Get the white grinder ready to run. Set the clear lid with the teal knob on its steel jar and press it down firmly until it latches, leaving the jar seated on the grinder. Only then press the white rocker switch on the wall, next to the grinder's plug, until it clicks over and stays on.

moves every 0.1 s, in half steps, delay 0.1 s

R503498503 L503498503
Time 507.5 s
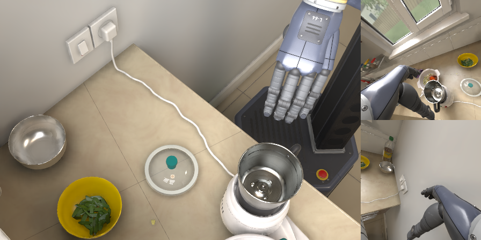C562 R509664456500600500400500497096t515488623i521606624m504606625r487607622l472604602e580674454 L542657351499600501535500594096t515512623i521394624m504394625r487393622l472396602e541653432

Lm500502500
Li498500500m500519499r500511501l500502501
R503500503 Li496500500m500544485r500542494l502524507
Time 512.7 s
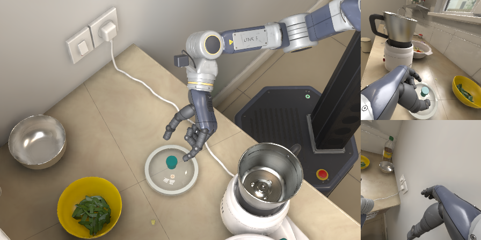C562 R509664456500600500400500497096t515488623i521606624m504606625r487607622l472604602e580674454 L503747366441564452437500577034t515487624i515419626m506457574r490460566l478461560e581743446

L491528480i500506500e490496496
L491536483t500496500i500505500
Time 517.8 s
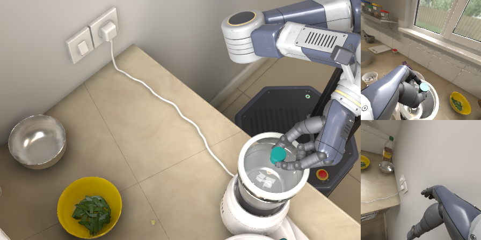C562 R509664456500600500400500497096t515488623i521606624m504606625r487607622l472604602e580674454 L547692335423563494492500600005t515467623i516439624m506455562r490458556l478459551e539701409

L503510503499500504500t503481493i503519493m500499499
L504510501t502486496i502514496
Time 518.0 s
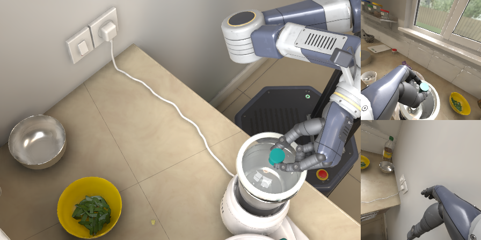C562 R509664456500600500400500497096t515488623i521606624m504606625r487607622l472604602e580674454 L547694335422562494492500600005t517467623i516439624m506455562r490457556l478458551e539702410

L504510501499500501500i502514495
L501508501m500501501
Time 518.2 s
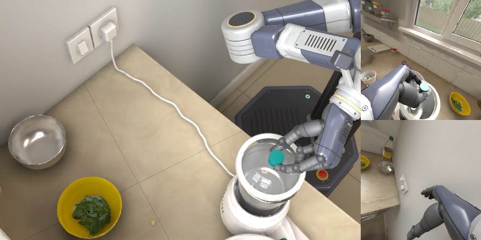C562 R509664456500600500400500497096t515488623i521606624m504606625r487607622l472604602e580674454 L547695335422562493492501600007t517468624i515439625m506454562r490457555l478458550e540703411

L501508501
L503508503
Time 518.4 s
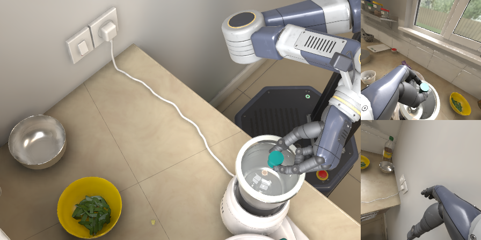C562 R509664456500600500400500497096t515488623i521606624m504606625r487607622l472604602e580674454 L547696335421561493492501600007t517469624i516439624m507454562r490457555l478458550e540704412

L503510503
L503508503t502484495
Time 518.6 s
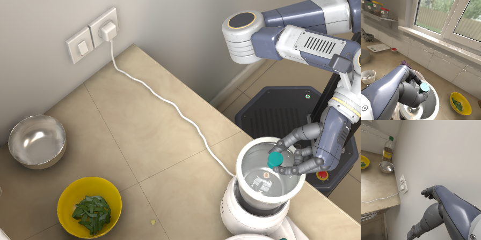C562 R509664456500600500400500497096t515488623i521606624m504606625r487607622l472604602e580674454 L547697335421561493492501600006t516469624i516439624m507455562r490457555l478458550e540704412

L503508503
L503506503
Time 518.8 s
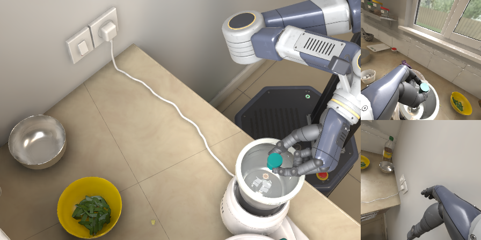C562 R509664456500600500400500497096t515488623i521606624m504606625r487607622l472604602e580674454 L547698335421561493492501600006t516469624i516439624m507455562r490457555l478458550e540705413

L501508504t503483494i503515495
L500512503t502479492i503519492l501501500
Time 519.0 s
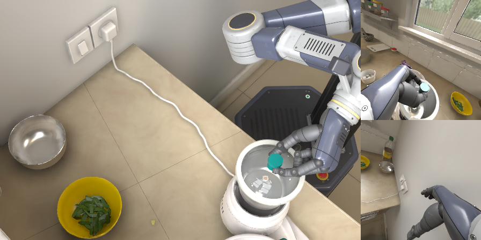C562 R509664456500600500400500497096t515488623i521606624m504606625r487607622l472604602e580674454 L547699335421561493492502600006t516468624i516439624m507455562r489457555l478458550e540706413

L500514503t502476490i504523490
L500516503t502473488i505526488
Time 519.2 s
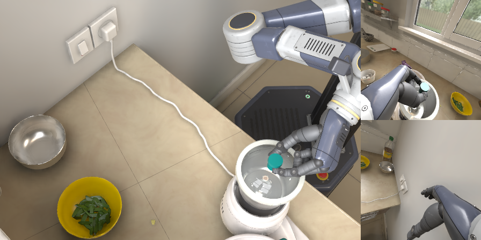C562 R509664456500600500400500497096t515488623i521606624m504606625r487607622l472604602e580674454 L547699335421561492492502600005t517468624i516439624m507455562r490457555l478458550e541706413

L501520501t502470487i505529486
L500522500t502467484i505533483
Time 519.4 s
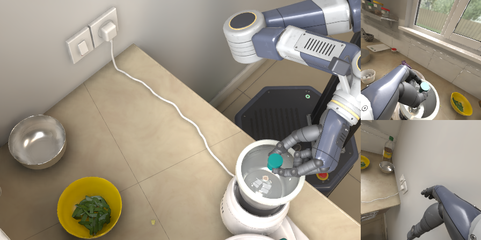C562 R509664456500600500400500497096t515488623i521606624m504606625r487607622l472604602e580674454 L547699335421560492492503600005t518467623i516439624m507455563r490457555l478458550e541707414

L499524501504500499500i506532483
L499498501501500499500
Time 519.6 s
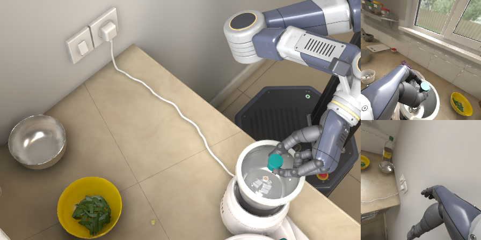C562 R509664456500600500400500497096t515488623i521606624m504606625r487607622l472604602e580674454 L547700335420560492492503600004t519467623i517439624m507455563r490457555l478458550e541707414

Lt501467484
hold
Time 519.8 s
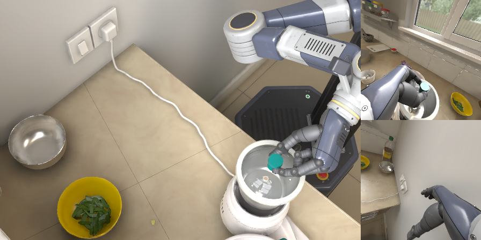C562 R509665456500600500400500497096t515488623i521606624m504606625r487607622l472604602e580674454 L547699335421561492492503600004t517467623i516440624m507455563r490457555l478458550e541707414

L503502503503500500500
hold
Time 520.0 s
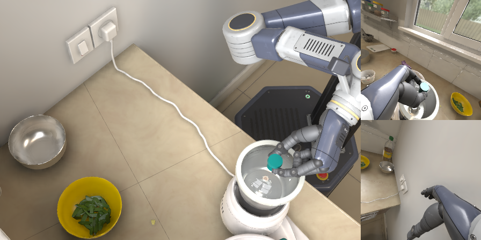C562 R509664456500600500400500497096t515488623i521606624m504606625r487607622l472604602e580674454 L547699335421561492492503600005t516467623i516440624m507455563r490457555l478458550e541707413

hold
L500502503501500499500t502480493i503519493
L500500503t500498500i500502500
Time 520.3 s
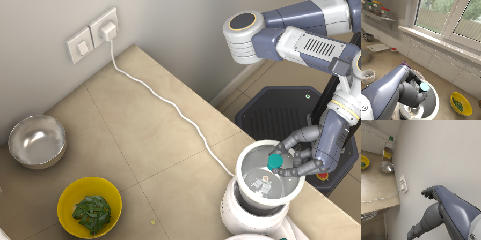C562 R509664456500600500400500497096t515488623i521606624m504606625r487607622l472604602e580674454 L547699335421560492492502600005t516467623i516440624m507455563r490457555l478458550e541707413

Lt500501500i500499500
L500500503t500502500i500498500
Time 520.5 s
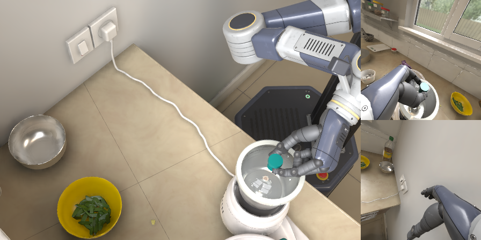C562 R509664456500600500400500497096t515488623i521606624m504606625r487607622l472604602e580674454 L547699335421561492492502600006t516468624i516439624m507455563r490457555l478458550e541707413

L500498503t500503500i500497500
L501494501t500509500i500493500m500500502r500501502l500501501
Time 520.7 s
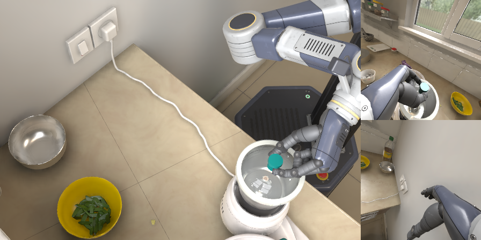C562 R509664456500600500400500497096t515488623i521606624m504606625r487607622l472604602e580674454 L547699335421561493492502600008t516469624i516437624m507455563r490457555l478458550e541707413

L503490503t500517500i500482500m500501505r500501504l500501503
L504484501t499520501i499480501m500500506r500502507l501502506
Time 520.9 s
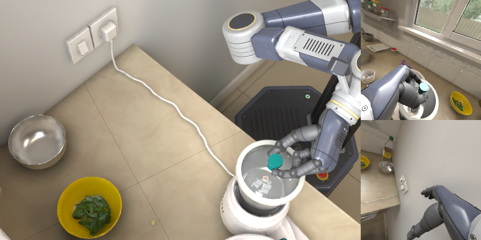C562 R509664456500600500400500497096t515488623i521606624m504606625r487607622l472604602e580674454 L547699335421561493492502600013t516472624i516434625m507455563r490457556l478459551e541706413

L507474504i500487501m500500506r500500505
L506466508t499507500i500495500m500500506r500500502l500500502
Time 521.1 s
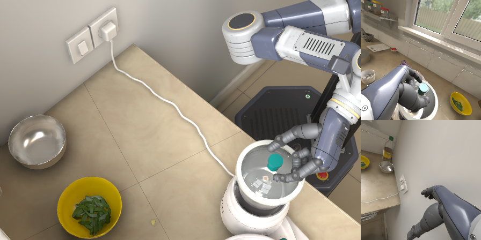C562 R509664456500600500400500497096t515488623i521606624m504606625r487607622l472604602e580674454 L547698335421561493492502600026t516481624i515424625m507456566r490458558l478459553e540705412

L489462523497502500500m500501505r500500502l500500502
L469464540494506500500i500499500
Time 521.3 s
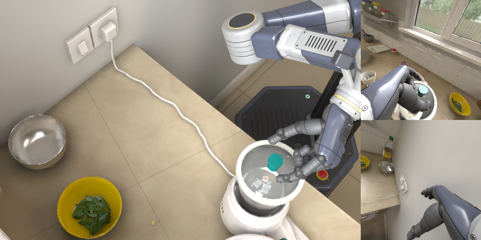C562 R509664456500600500400500497096t515488623i521606624m504606625r487607622l472604602e580674454 L547695335421561493492502600040t515491625i515416626m507456570r490458562l479461556e540703411

L449472557487514501500r500500502
L434482567479520502500r500500502l501500502
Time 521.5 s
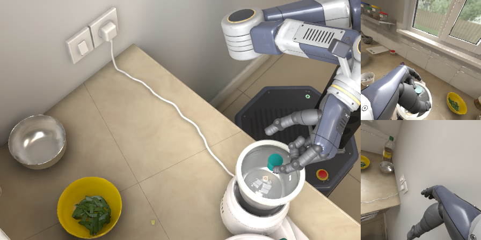C562 R509664455500600500400500497096t515488623i521606624m504606625r487607622l472604602e580674454 L544690339421561493494504600041t515492624i515415625m507456574r490459563l478461557e539703414

L428490570475524500500
L431494567473524502500r500501501
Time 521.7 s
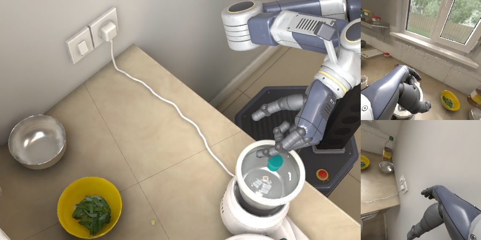C562 R509664456500600500400500497096t515488623i521606624m504606625r487607622l472604602e580674454 L537688346420560494501511599041t515492624i515415625m507457574r490459564l478461558e541706423

L434498561475524503500r500501501
L435500560475524503500e546548562
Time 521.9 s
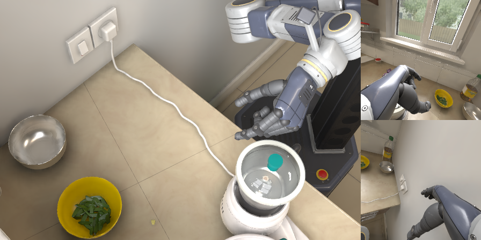C562 R509664456500600500400500497096t515488623i521606624m504606625r487607622l472604602e580674454 L529688353420560496510521597041t515492624i515415625m507457574r490459565l479461559e544712432

L437502558473526502500e548548551
L439506558473526502500
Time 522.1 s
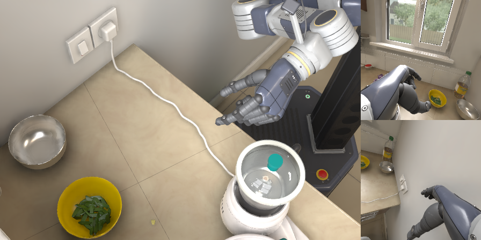C562 R509664456500600500400500497096t515488623i521606624m504606625r487607622l472604602e580674454 L521688359419559497519530593041t515492624i515415625m507457574r490460566l479461559e549718439

L441510557475524500500
L441512554475524500500
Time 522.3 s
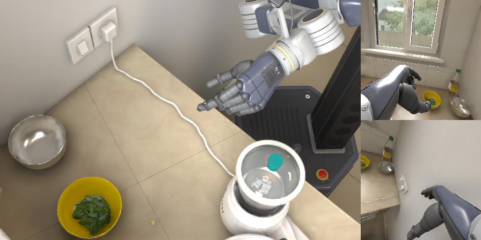C562 R509664456500600500400500497096t515488623i521606624m504606625r487607622l472604602e580674454 L514689366419559499528540588041t515492624i515415625m507457574r490460566l479461559e555723443

L444516551475524503500
L446522551475524503500
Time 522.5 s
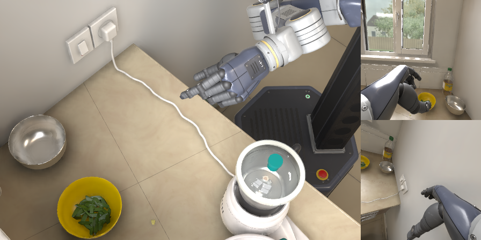C562 R509664456500600500400500497096t515488623i521606624m504606625r487607622l472604602e580674454 L507690372419559501536548580041t515492624i515415625m507457574r490460566l479461559e560729445

L448528550473524502500
L448532550473524502500
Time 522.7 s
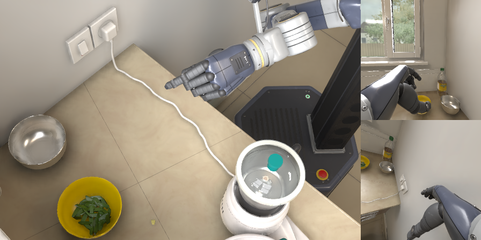C562 R509664456500600500400500497096t515488623i521606624m504606625r487607622l472604602e580674454 L501693377419558503542555572041t515492624i515415625m507457574r490460566l479461559e567734445

L449538548473526502500
L452542545473526502500e544532481
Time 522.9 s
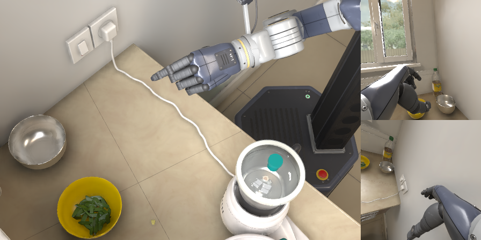C562 R509664456500600500400500497096t515488623i521606624m504606625r487607622l472604602e580674454 L497695381419559504547561564041t515492624i515415625m507457574r490460566l479461559e572739444

L454546544475524503500e541528479
L456552544475524503500
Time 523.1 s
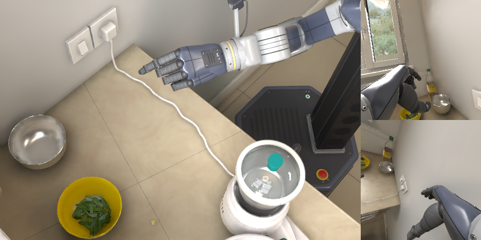C562 R509664456500600500400500497096t515488623i521606624m504606625r487607622l472604602e580674454 L491700386419559506552567553041t515492624i515415625m507457574r490460566l479461559e577742442

L458558543475524500500
L459564538475524500500
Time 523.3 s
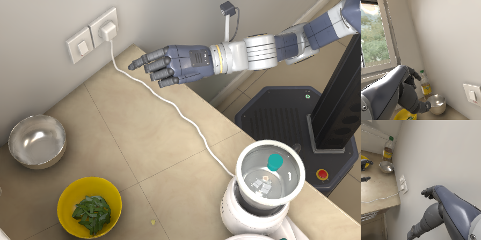C562 R509664456500600500400500497096t515488623i521606624m504606625r487607622l472604602e580674454 L484707392420559508557573538041t515492624i515415625m507457574r490460566l479461559e582746439

L461570537473524502500
L462574538475524503500
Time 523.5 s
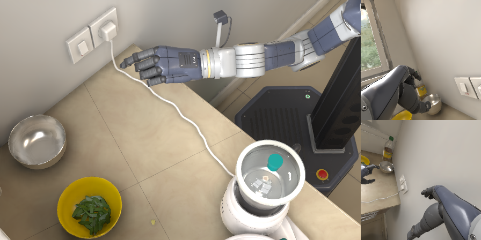C562 R509664456500600500400500497096t515488623i521606624m504606625r487607622l472604602e580674454 L480714396421560509560576525041t515492624i515415625m507457574r490460566l479461559e585748435

L462576538476524502500
L465576536477522500500
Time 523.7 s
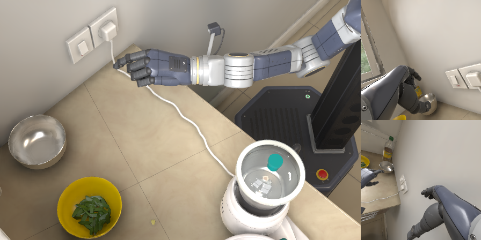C562 R509664456500600500400500497096t515488623i521606624m504606625r487607622l472604602e580674454 L475722400421561511561578512041t515492624i515415625m507457574r490460566l479461559e588750432

L469566531482518501500
L476554527487512501500e494498500
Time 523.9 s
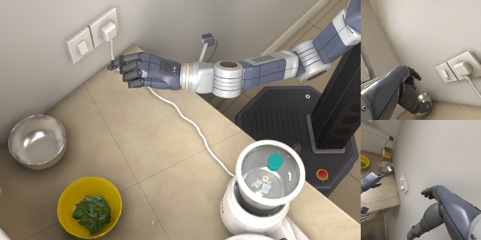C562 R509664456500600500400500497096t515488623i521606624m504606625r487607622l472604602e580674454 L471731404422562512562578501041t515492624i515415625m507457574r490460566l479461559e589750430

L483538520493506501500
L490524516
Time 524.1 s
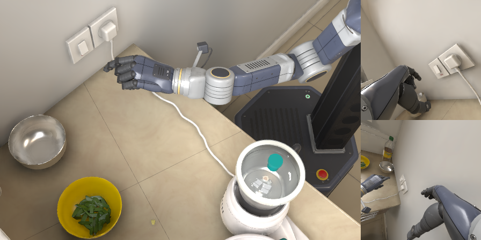C562 R509664456500600500400500497096t515488623i521606624m504606625r487607622l472604602e580674454 L468736406422562513562579495041t515492624i515415625m507457574r490460566l479461559e588750429

L497512508
hold
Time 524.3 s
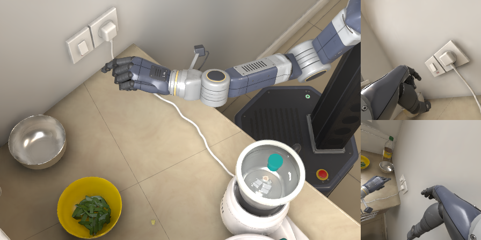C562 R509664456500600500400500497096t515488623i521606624m504606625r487607622l472604602e580674454 L466740408422562513561579492041t515492624i515415625m507457574r490460566l479461559e588750430

hold
hold
